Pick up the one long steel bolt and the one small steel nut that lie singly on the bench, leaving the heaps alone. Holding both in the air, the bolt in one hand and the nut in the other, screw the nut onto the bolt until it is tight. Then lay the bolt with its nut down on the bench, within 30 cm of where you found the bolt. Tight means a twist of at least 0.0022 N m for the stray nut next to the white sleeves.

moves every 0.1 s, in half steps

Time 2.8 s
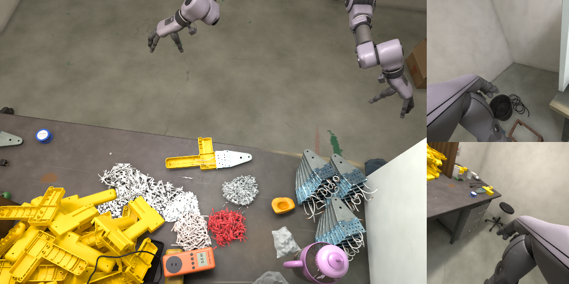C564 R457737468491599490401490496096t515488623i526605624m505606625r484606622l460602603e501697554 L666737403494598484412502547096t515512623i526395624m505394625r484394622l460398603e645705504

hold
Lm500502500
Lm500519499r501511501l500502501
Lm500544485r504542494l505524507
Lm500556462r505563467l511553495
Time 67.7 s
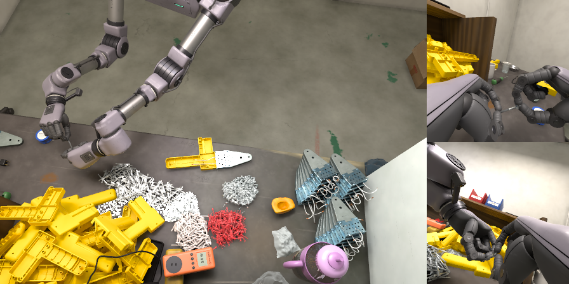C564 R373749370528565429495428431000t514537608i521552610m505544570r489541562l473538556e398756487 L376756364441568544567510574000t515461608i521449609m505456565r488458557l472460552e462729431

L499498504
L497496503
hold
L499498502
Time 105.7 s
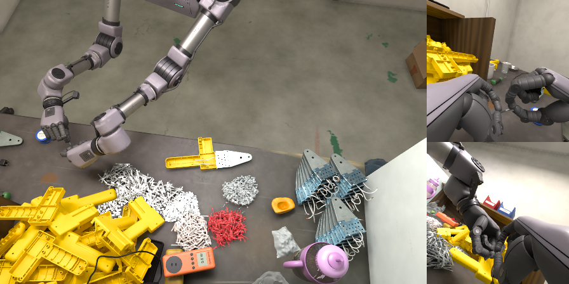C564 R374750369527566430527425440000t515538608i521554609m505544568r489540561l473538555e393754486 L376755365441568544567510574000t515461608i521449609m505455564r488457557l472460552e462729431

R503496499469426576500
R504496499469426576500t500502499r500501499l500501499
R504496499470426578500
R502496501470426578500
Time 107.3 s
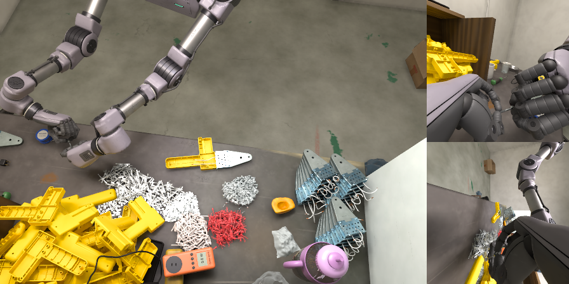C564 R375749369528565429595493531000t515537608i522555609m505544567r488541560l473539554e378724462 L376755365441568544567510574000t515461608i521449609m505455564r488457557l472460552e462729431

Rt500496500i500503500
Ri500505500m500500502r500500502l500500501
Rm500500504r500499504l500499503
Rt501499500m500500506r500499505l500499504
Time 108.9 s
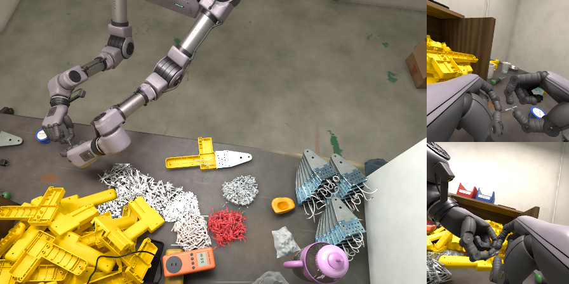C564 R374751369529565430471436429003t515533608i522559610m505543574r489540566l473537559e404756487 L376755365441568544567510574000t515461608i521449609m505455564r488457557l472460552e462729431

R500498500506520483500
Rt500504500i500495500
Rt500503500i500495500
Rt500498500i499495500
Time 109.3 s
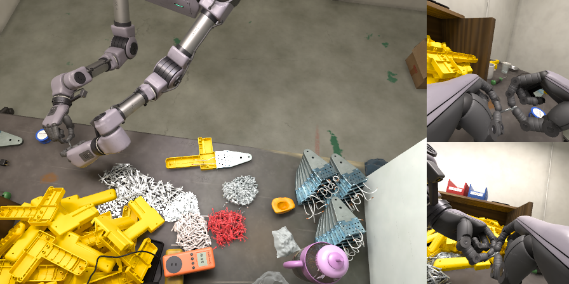C564 R373751369528565429466438429000t515537609i521554610m505543574r489540566l473537559e408756486 L376755365441568544567510574000t515461608i521449609m505455564r488457557l472460552e462729431

Rt501500499i500499499m500500499
Rt501502498i500499498m500500497r500500497l500500498
R500500500499496502500t501504498
R501500498488474528500t501505499i500497499m500500497r500500497l500500497
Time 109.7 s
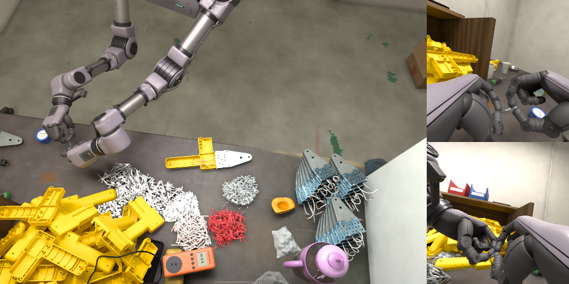C564 R374751369528565429471436429000t516537608i521553609m505544571r489540563l473537558e408756486 L376755365441568544567510574000t515461608i521449609m505455564r488457557l472460552e462729431

R501498498477448558500t500504499m500500497r500500497
R499498497472432573500m500500497r500500497l500500498
R499496497470426578500m500500497l500501498
R501494498468426578500m500500497r500501498
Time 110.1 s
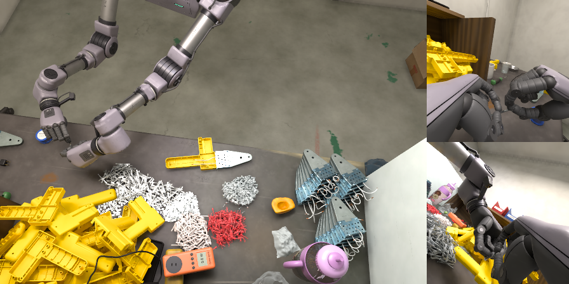C564 R374750368527566429542426447000t515537608i521553610m505544568r489540560l473538555e388752484 L376755365441568544567510574000t515461608i521449609m505455564r488457557l472460552e462729431

R503496499469426576500
R504496501470424578500l500501499
R502496501471426577500
R502498501470428578500
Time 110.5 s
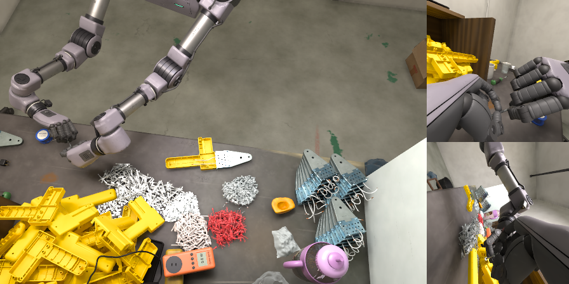C564 R374750368528564429592461500000t515537608i521553610m505544566r488541559l473539554e377735471 L376755365441568544567510574000t515461608i521449609m505455564r488457557l472460552e462729431

R506498502471428577500
R505498504481448553500
R501498503494478521500
Lt502497498
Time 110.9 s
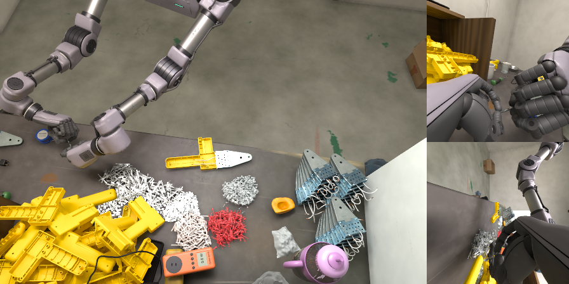C564 R375750368529564429595492531000t515537608i521553610m505544566r488541559l473539554e378723462 L376755365441568544567510574000t515461608i521449609m505455564r488457557l472460552e462729431

hold
Rt501503499r500501500
R501500498t501501499i500499499
Rt500499500i500501500r500499500
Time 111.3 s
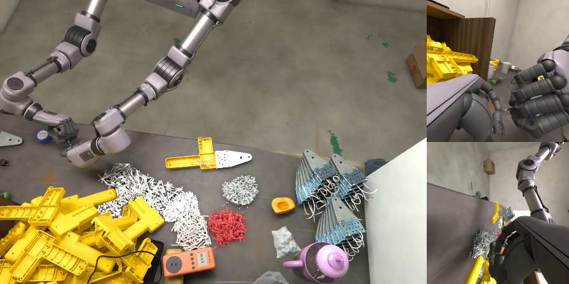C564 R375750368529565429595492531000t515537608i521553610m505544566r488542559l473539554e378723461 L376755365441568544567510574000t515461608i521449609m505455564r488457557l472460552e462729431

Rr500499500
Rt500499500i500501500
Rt500498500i500501500
Rt500497500i500503500
Rt500496500i501506500m500500502r500500501l500500501
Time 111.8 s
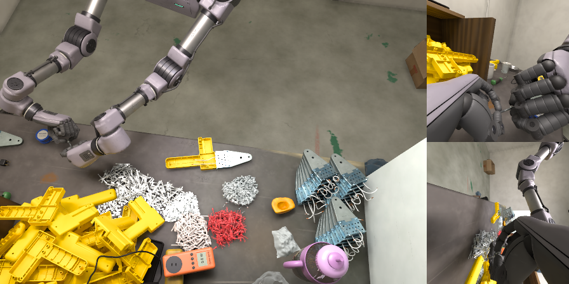C564 R375750368529565429595492531000t515534608i522556610m505544566r489541559l473539554e378723461 L376755365441568544567510574000t515461608i521449609m505455564r488457557l472460552e462729431

Rm500500505r500500504l500499503
Rt500499500m500500506r500499505l500499504
R500500500501502498500m500500505r500500505l500499504
R499502497511526474500m500500503r500500503
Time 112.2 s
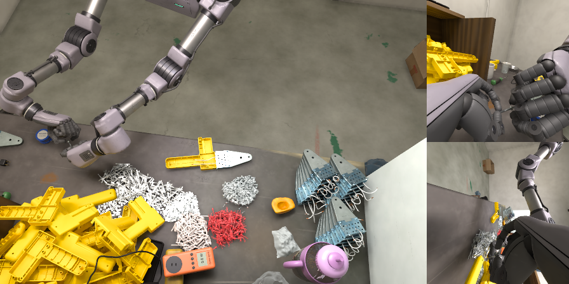C564 R375749368528565429595489528004t515533608i522560610m505543573r489540565l473538558e378723461 L376755365441568544567510574000t515461608i521449609m505455564r488457557l472460552e462729431

R498504495522554444500m500500502
R499504497529568425500r500500501
R498504499530572422500l500500501
R499504497528572421500
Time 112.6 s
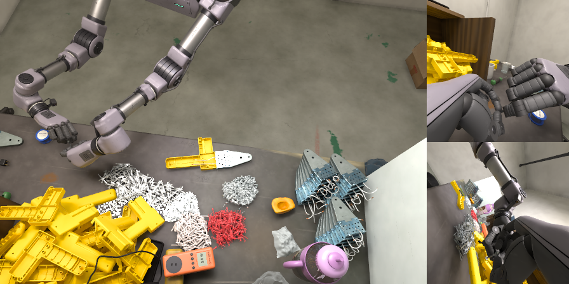C564 R374751367528566430576440474004t515533608i522560610m505543574r489540566l473538559e378738473 L376755365441568544567510574000t515461608i521449609m505455564r488457557l472460552e462729431

R499504497528574421500
R498504499528572421500
R500504500528574421500
R499502502528574423500
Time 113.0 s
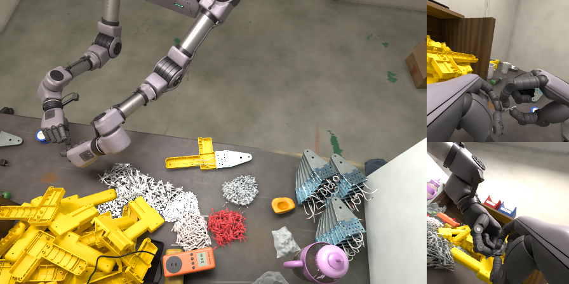C564 R374752367528566430507426433004t515533608i522560610m505543574r489540566l473538560e392753485 L376755365441568544567510574000t515461608i521449609m505455564r488457557l472460552e462729431

R501500503527572425500
R499498502519550447500
R500498500508524477500
R498498499
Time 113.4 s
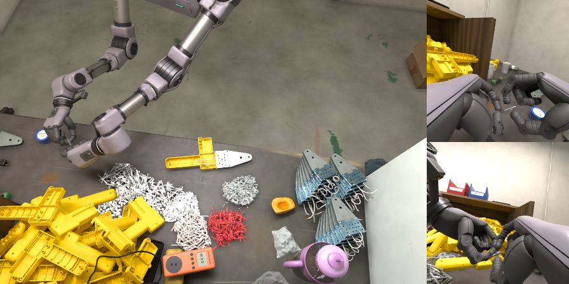C564 R374752368529565429466438429004t515533608i522560610m505543574r489540566l473538560e408756486 L376755365441568544567510574000t515461608i521449609m505455564r488457557l472460552e462729431

hold
hold
hold
R498500499i500499499
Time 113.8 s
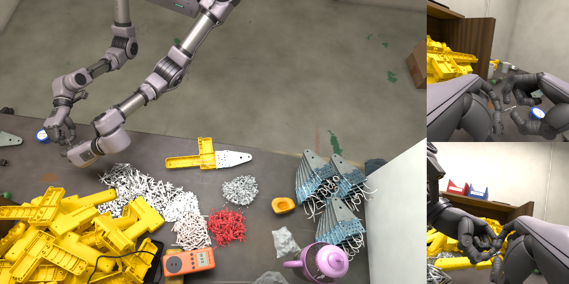C564 R374752368528565429466438429004t515533608i522560610m505543574r489540566l473538560e409756486 L376755365441568544567510574000t515461608i521449609m505455564r488457557l472460552e462729431

Rt501504500i500495499
Rt501505500
Ri499495500
Rt500498500i500495500
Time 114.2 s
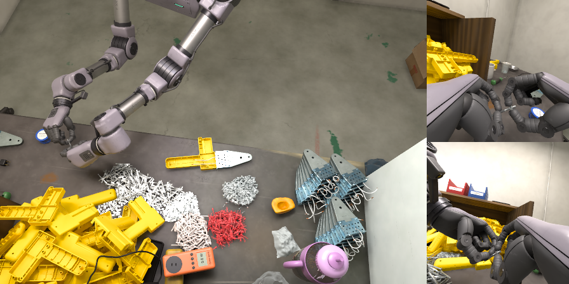C564 R374752368528565429466438429000t516536608i522555609m505543574r489540566l473538560e408756486 L376755365441568544567510574000t515461608i521449609m505455564r488457557l472460552e462729431

Ri500495500
Rt500501499i500499499l500500499
Rt501505498i500500498m500500497r500500497l500500497
hold
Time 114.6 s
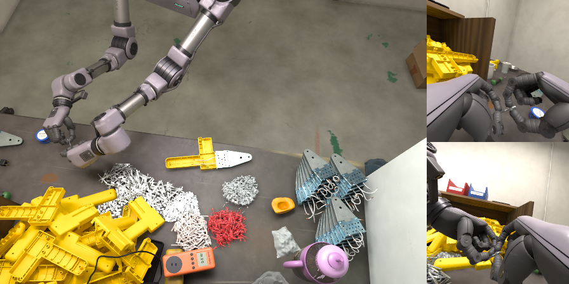C564 R374752368528565429466438429000t516536608i522554609m505543573r489540564l473538558e408756486 L376755365441568544567510574000t516461608i521449609m505455564r488457557l472460552e462729431

R501500498492480523500t501505499i500498499m500500497r500500497
R501498498479452552500i500497499m500500497r500500497l500500498
R498496499473434569500m500500497l500500498
R498494499471428577500m500500497r500500497l500500498
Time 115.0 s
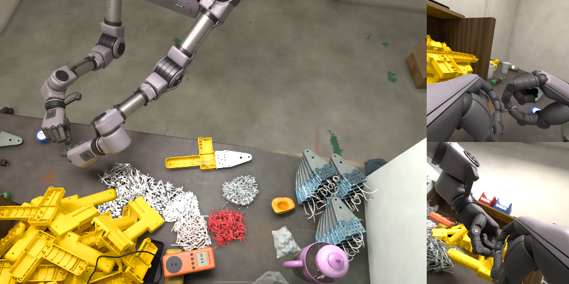C564 R374752367528566430509426434000t516537608i522554609m505544569r489540561l473538556e395754486 L376755365441568544567510574000t515461608i521449609m505455564r488457557l472460552e462729431

R501494498467426580500m500500497r500501498l500501498
R503496499468424578500
R504496499469426576500
R504496501468424578500
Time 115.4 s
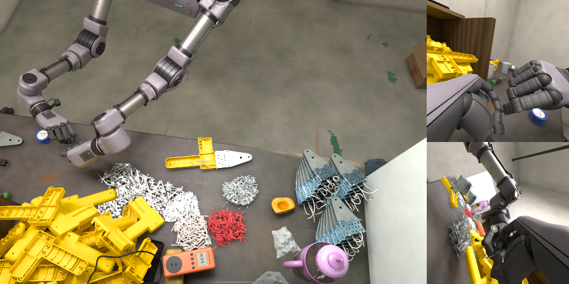C564 R375751367527565429582446482000t516537608i522554609m505544566r488541559l473539554e379741475 L376755365441568544567510574000t515461608i521449609m505455564r488457557l472460552e462729431

R504498501469424580500
R504498501471426581500
R504498501479444558500
R501498503492474527500
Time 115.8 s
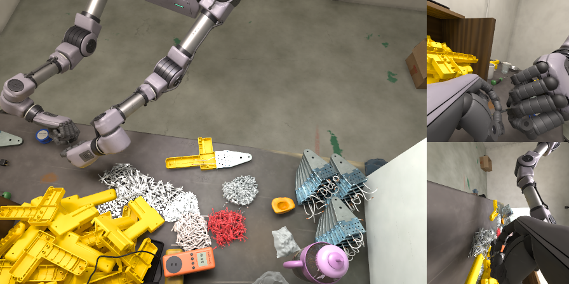C564 R375750367528564429595491530000t516537608i522554609m505544566r488541559l473539554e378723462 L376755365441568544567510574000t516461608i521449609m505455564r488457557l472460552e462729431

R501500503
hold
hold
Rt500501499i500498499
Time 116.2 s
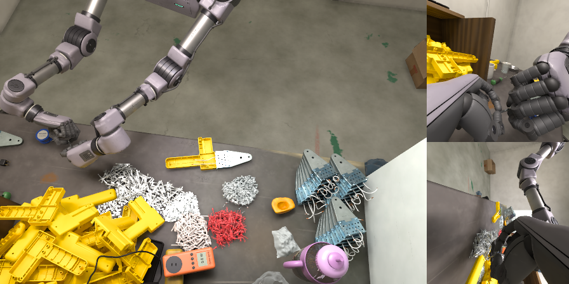C564 R375751367528565429595493531000t516537608i522554609m505544566r488541559l473539554e378722461 L376755365441568544567510574000t516461608i521449609m505455564r488457557l472460552e462729431

Rt500499500i500501500
hold
Rt500499500i500501500
Rt500499500i500501500
Rt500498500i500502500
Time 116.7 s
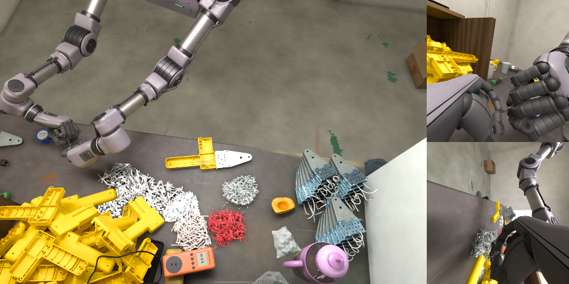C564 R375751367528565430595493531000t515535608i522556609m505544566r488541559l473539554e378722460 L376755365441568544567510574000t516461608i521449609m505455564r488457557l472460552e462729431

Rt500497500i500503500
Ri500503500m500500502r500500501l500500501
Rt500499500i500503500m500500505r500499504l500499503
Rm500500506r500499505l500499504
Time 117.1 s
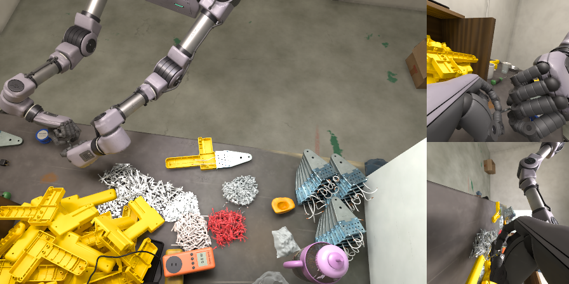C564 R375751367528565430595493531003t515533608i522559609m505543567r488541560l473539554e378722461 L376755365441568544567510574000t516461608i521449609m505455564r488457557l472460552e462729431

R498500499507518479500m500500505r500499505l500499504
R496500499519548447500m500500503
R496502501528568427500m500500502r500500502l500500502
R497502501530572422500l500500501
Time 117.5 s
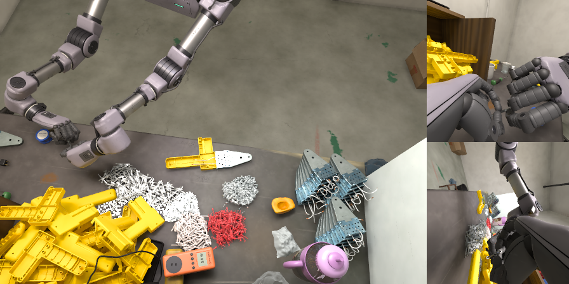C564 R375750367527566430592461499004t515533608i522560609m505543573r489540565l473538559e377732468 L376755365441568544567510574000t516461608i521449609m505455564r488457557l472460552e462729431

R498502499531574420500
R498502499529574419500
R499502502528574421500
R499504502529576419500
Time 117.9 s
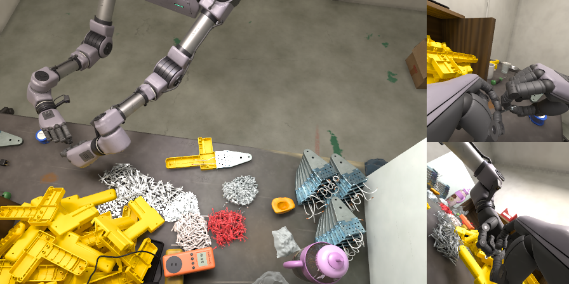C564 R374751367528566430541426446004t515533608i522560609m505543574r489540566l473538559e386750483 L376755365441568544567510574000t516461608i521449609m505455564r488457557l472460552e462729431

R499502502528574421500
R499500502528572423500
R499498502521556442500t500503500i499497500
R500498500509530474500t500505500i499495500
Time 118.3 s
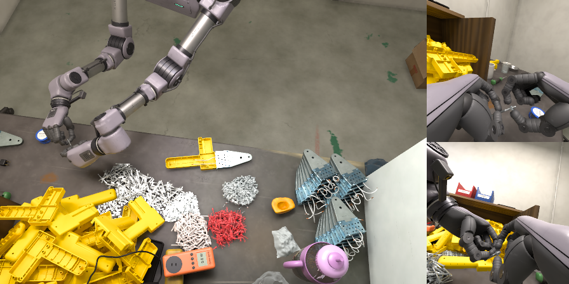C564 R374751368529565430475434429003t515533608i522560609m505543574r489540566l473538559e406756486 L376755365441568544567510574000t516461608i521449609m505455564r488457557l472460552e462729431

R498498499502510494500
Rt500501500i499495500
Rt500498500i499495500
Rt501499500i500499500
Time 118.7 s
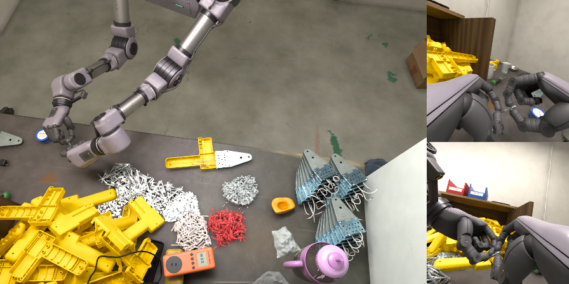C564 R374751368528565429466438430000t515535609i521554610m505543574r489540566l473538559e408756486 L376755365441568544567510574000t516461608i521449609m505455564r488457557l472460552e462729431

Rt501503498i500499498m500500499r500500499l500500499
Rt501505498m500500497r500500497l500500497
R500500500494484517500t501506498i500498499
R501500498484456545500t501504499m500500497r500500497
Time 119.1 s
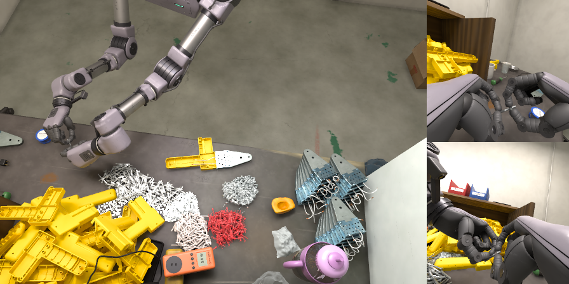C564 R374751368528565429468437429000t515536608i522554609m505543572r489540564l473538558e406756486 L376755365441568544567510574000t516461608i521449609m505455564r488457557l472460552e462729431

R499498497474436567500i500497499m500500497r500500497l500500498
R499494497469428576500t500502499m500500497l500500498
R501494498468426578500m500500497r500501497
R503496499468426578500l500501498
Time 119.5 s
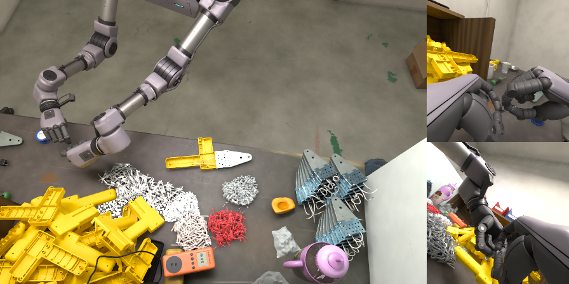C564 R374751367527566430543426448000t515537608i522554609m505543568r489540560l473538555e386749482 L376755365441568544567510574000t516461608i521449609m505455564r488457557l472460552e462729431

R502496501467426580500
R502496501470426578500
R504496501470426578500
R504496501470424578500
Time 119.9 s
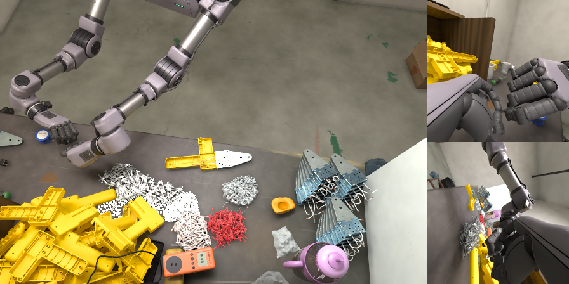C564 R375751367527565429593463502000t515537608i522554609m505543567r488541559l473539553e377732468 L376755365441568544567510574000t516461608i521449609m505455564r488457557l472460552e462729431

R504498501477440564500
R501498503490468535500
R501500503499490510500
hold
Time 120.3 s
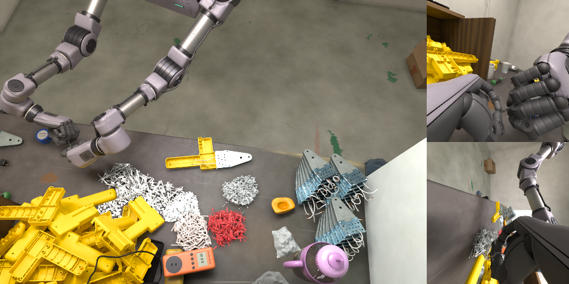C564 R375751367528565429595493531000t515537608i522554609m505543567r488541559l473539553e378722461 L376755365441568544567510574000t516461608i521449609m505455564r488457557l472460552e462729431

hold
Rt501501500i500498499
Rt500501500i500499500
Rt500499500i500501500
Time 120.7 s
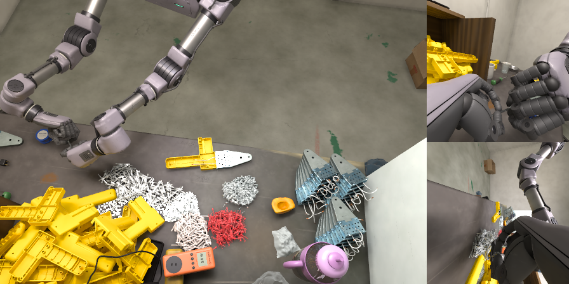C564 R375751367528565429595493531000t515537608i522554609m505543567r488541559l473539553e378722460 L376755365441568544567510574000t516461608i521449609m505455564r488457557l472460552e462729431

hold
Rt500499500i500501500
Rt500498500i500501500
Rt500497500i500504500
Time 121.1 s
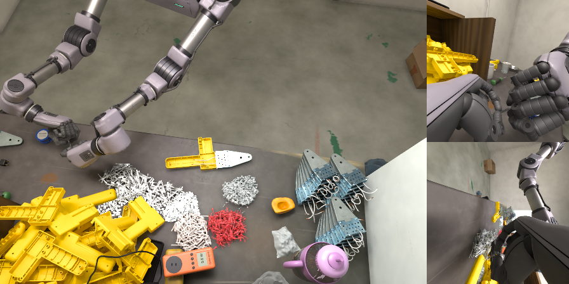C564 R375750367528565429595493531000t515535608i522556610m505543567r488541559l473539553e378722461 L376755365441568544567510574000t516461608i521449609m505455564r488457557l472460552e462729431

hold
Rt500499500m500500501r500500501l500500501
Rm500500504r500499504l500499503
R500500500505514485500t501500500i500501500m500500505r500499505l500499504
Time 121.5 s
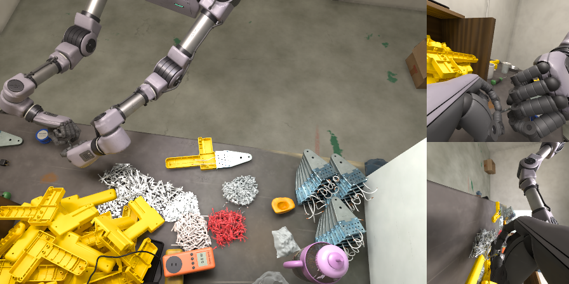C564 R375750367528565429595491530003t515533608i522559610m505543569r489541561l473538555e378722461 L376755365441568544567510574000t516461608i521449609m505455564r488457557l472460552e462729431

R498500499518542455500m500500505r500499505l500499504 Lt501497499
R496502499527564431500l500500503
R497502501530572422500m500500502r500500502l500500502
R497502501529574419500
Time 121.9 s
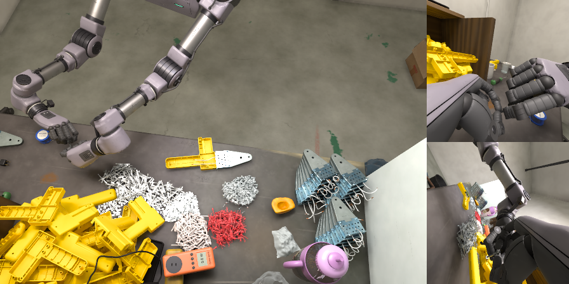C564 R374751367527566430581445480004t515533608i522560610m505543574r489540565l473538559e378736471 L376755365441568544567510574000t516461608i521449609m505455564r488457557l472460552e462729431

R497502501529574419500
R497504501529574419500
R499502502528574421500
R500502500528572423500
